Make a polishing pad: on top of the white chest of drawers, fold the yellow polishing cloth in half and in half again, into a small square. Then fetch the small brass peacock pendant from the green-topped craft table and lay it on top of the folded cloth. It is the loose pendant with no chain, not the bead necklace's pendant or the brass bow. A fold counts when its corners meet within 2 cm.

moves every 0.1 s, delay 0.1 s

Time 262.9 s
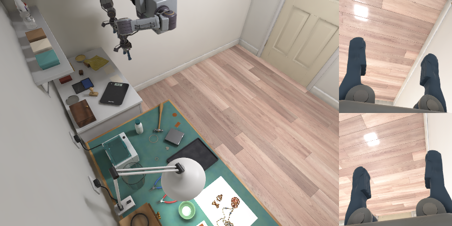C554 R397732625500600500445500584072e393619609 L425738563500600500445500584072e442652519

hold
R497498495500496500500 L497498498500502501500
R491495486500490500500 L492494496500505501500
R486493477499483500500 L487491494500507502500
R482491472499479500500 L484489492499508503500
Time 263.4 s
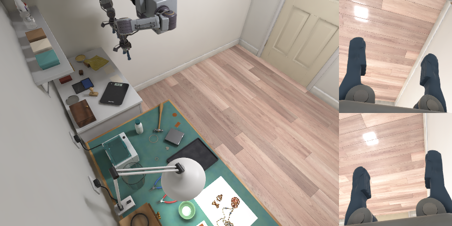C554 R396731623500600500440500580072e394618608 L424738562499600500448500585072e442652519

R482491471499477500500 L484488492499509503500
R482491471499477500500 L484488492499509503500
R482491472498477500500 L484488492500509503500
R482491472498477500500 L484489493500509503500
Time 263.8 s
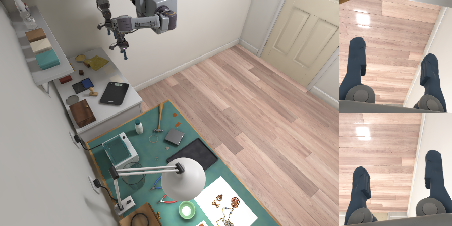C554 R390729614500600499423501564072e399615603 L419734560496600499456499590072e443648518

R483492473498476499500 L484489493500509503500
R484492474499476499500 L485490493499509503500
R484492475499476500500 L486490493499508503500
R484492475499477500500 L486490493499508502500
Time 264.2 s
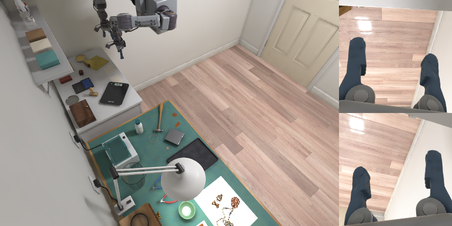C554 R385726606502600497409503542072e402614600 L414730557493600499465498594072e443645518

R484492475498477500500 L486490494500508502500
R485492475498477500500 L486490494500508502500
R485492476498476500500 L486490494500508503500
R485493476499476500500 L487491493500508503500
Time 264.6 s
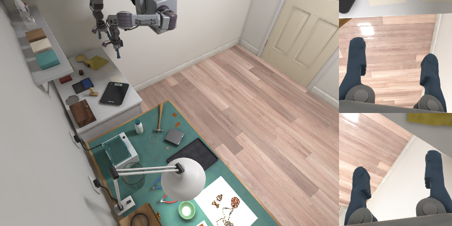C554 R380724598502600496402503518072e404614598 L410727556491600500473498596072e444642517

R485493476499476500500 L487490493499508503500
R485493477499477500500 L487491493499508502500
R486493477499477500500 L486490494499508502500
R485493477498477500500 L486490494500508502500
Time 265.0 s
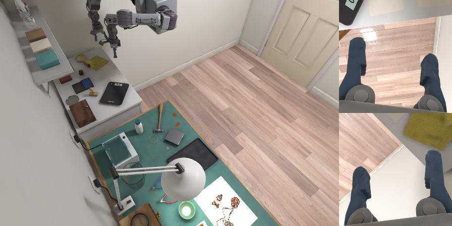C554 R375721591503600496400503491072e405614596 L405724553488599500482498598072e445640517

R485493477498476499500 L487490494500508503500
R485492477498476500500 L487491494500508503500
R485492476499476500500 L487491494500508503500
R485492476499477500500 L486491494500508502500
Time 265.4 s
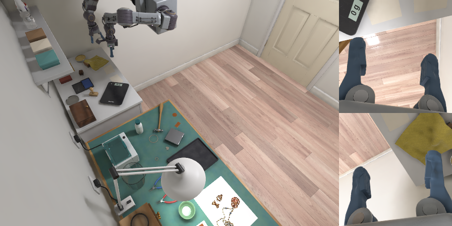C554 R370719584505600495406503466072e405616595 L401721552485599501491497600072e445638517

R485493476499477500500 L486490493499508502500
R485492476498477500500 L486490493499508503500
R485492476498477500500 L486490494499508503500
R485492475498476500500 L486490493500508503500
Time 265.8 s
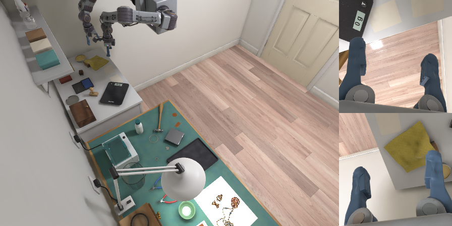C554 R365716576506600496418503443072e404619593 L397718550483599502500498600072e446636517

R484492475499476500500 L486490493500508502500e501498499
R484492475499476500500 L485489493500508503500e501498499
R483492474499477500500 L485489493500508503500e501498499
R483492473498477500500 L484489493499509503500
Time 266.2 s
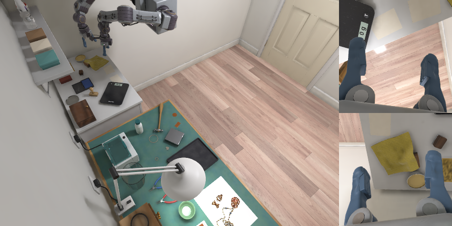C554 R360714568508600497435502424072e402622592 L392715547481598503508498600072e446635517

R482492472498477500500 L484489493499509503500
R482491471498477499500 L484488493499509503500
R481491471498477499500 L484488492500509503500
R482491471498477500500 L484488492500509503500
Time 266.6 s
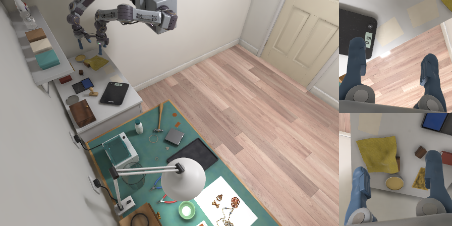C554 R355711559509600497456501410072e398628592 L387712545478597505518499598072e446633518

R485493477499482500500 L487490494500508502500
R491495486 L491494496
R495498493
hold
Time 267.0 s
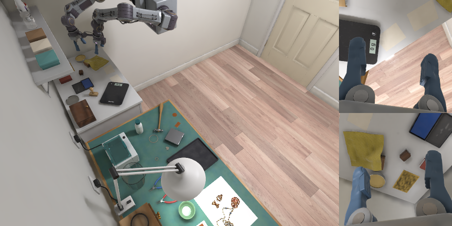C554 R350709553510599498474501404072e393638593 L383709544477597507526500597072e446632519

hold
R500500500
hold
B501499495
B503495482
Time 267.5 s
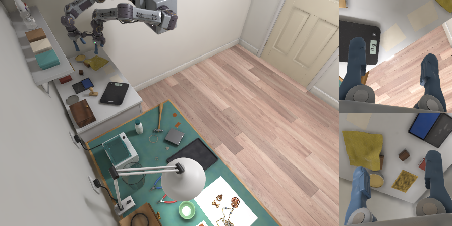C554 R350709553510599498474501403072e393639593 L383709544476597507526500597072e446632519

B505490464
B507485447
B508482436
B509481431
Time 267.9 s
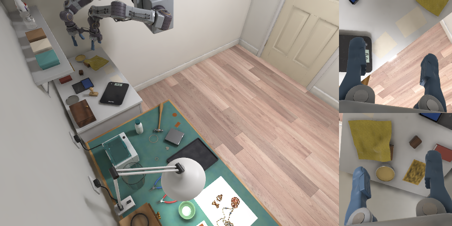C554 R342709570510599497463501407072e390638603 L374709558477597509537500593072e436632524

B509482433
B508484440
B506487453
B504491469
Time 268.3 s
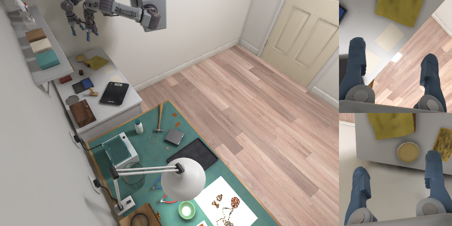C554 R334709601509599495446500416072e387638625 L363709583480597513553500585072e418632539

hold
hold
hold
hold
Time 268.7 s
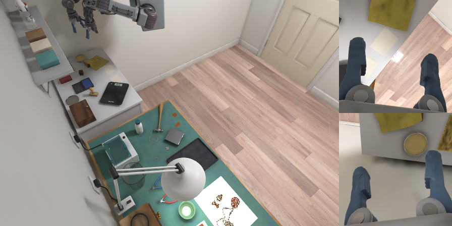C554 R333709607509599495443500418072e387638632 L362709588480597514556500583072e413632544

hold
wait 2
R500503500 L500503500
R500507500e500507500 L500507500e500507500
R500514500e500514500 L500514500e500514500
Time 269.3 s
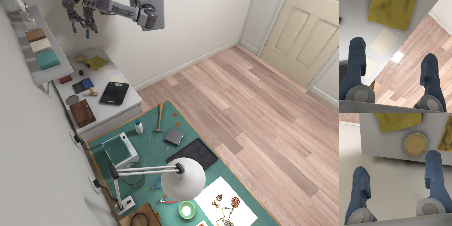C554 R333709607509599495444501417072e387639631 L362709588480597514556500583072e413633544

R500520500e500521500 L500520500e500521500
R500526500e500525500 L500525500e500525500
R500531500e500529500 L500531500e499529500
R500534500e499531500 L500534500e499531500
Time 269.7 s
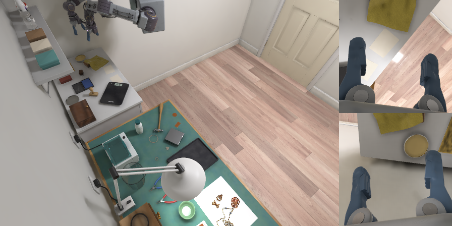C554 R333715607509599495444501417072e387644631 L362714588480597514556500583072e413638544

R500532500e500530500 L500532500e499530500
R500529500e500529500 L500530500e500529500
R500528500e500529500 L500528500e500529500
R500529500e500529500 L500529500e500529500
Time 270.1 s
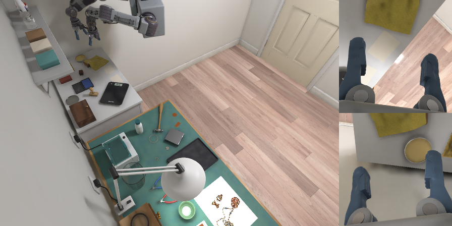C554 R333725607509599495444501417072e387653631 L362724588480597514556500583072e413647544

R500528500e500528500 L500528500e500528500
R500527500e500527500 L500527500e500527500
R500526500e500526500 L500526500e500526500
R500526500e500526500 L500526500e500526500
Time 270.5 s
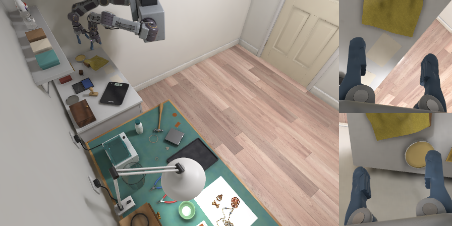C554 R333734607509599495444501417072e387662631 L362733588480597514556500583072e413656544

R500526500e500526500 L500526500e500526500
R500526500e500526500 L500526500e500526500
R500525500e500526500 L500526500e500526500
R500525500e500526500 L500525500e500526500
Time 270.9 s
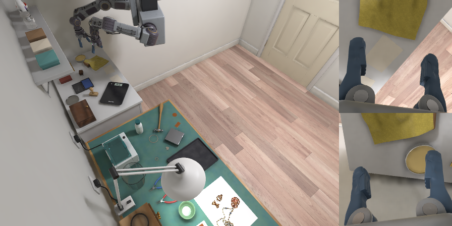C554 R333742607509599495444501417072e387671631 L362742588480597514556500583072e413664544

R500527500e500527500 L500527500e500527500
R500527500e500526500 L500526500e500527500
R500527500e500527500 L500527500e500527500
R500526500e500526500 L500526500e500526500
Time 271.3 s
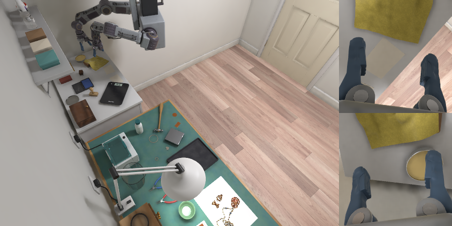C554 R333750607509599495444501417072e387679631 L362750588480597514556500583072e413673544

R500526500e500526500 L500526500e500526500
R500525500e500525500 L500525500e500525500
R500525500e500525500 L500525500e500525500
R500525500e500525500 L500525500e500525500
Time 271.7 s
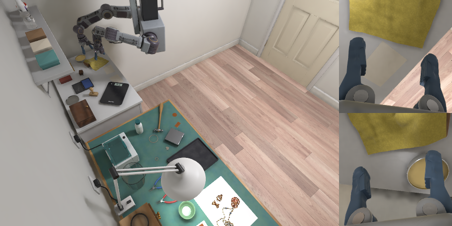C554 R333758607509599495443501417072e387687631 L362758588480597514556500583072e413681544

R500525500e500525500 L500525500e500525500
R500524500e500524500 L500524500e501524500
R500520500e501523501 L500521500e501523500
R500515500e501518501 L500515500e502518500
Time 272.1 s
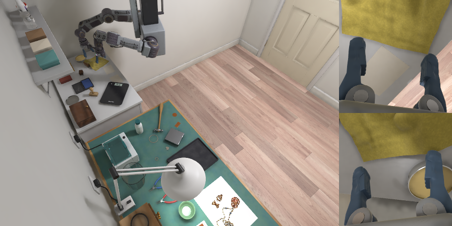C554 R333766607509599495444501417072e387695631 L362766588480597514556500583072e413689544

L500509500
hold
hold
hold
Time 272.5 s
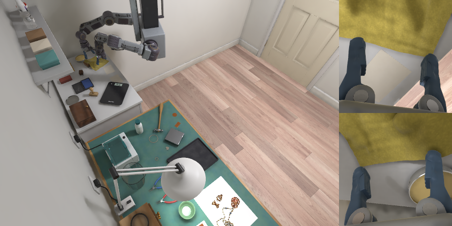C554 R333770607509599495444500417072e387699631 L362769588480597514556500583072e413693544

R501503498500500500488 L498502500500500500488
R502504496500500500475 L495504500500500500475
R503506495 L492505500
R503506494500500500469 L491506499500500500467
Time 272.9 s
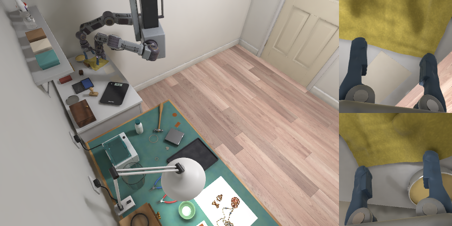C554 R334770607509599495443501418063e387699631 L361770588480597514556500583065e413694544

R503509494 L491508499
R503512494 L492512499
R502518496 L494518500
R501521498 L497521500
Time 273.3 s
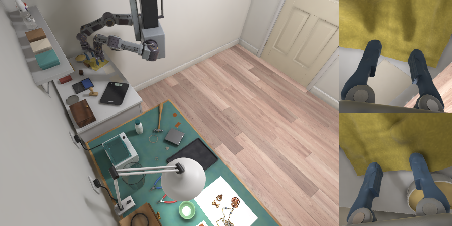C554 R335773605509599495444501417036e387700630 L358773588480597514556500583036e412696546

R500517499 L499517500
L500510500
R500504500
hold
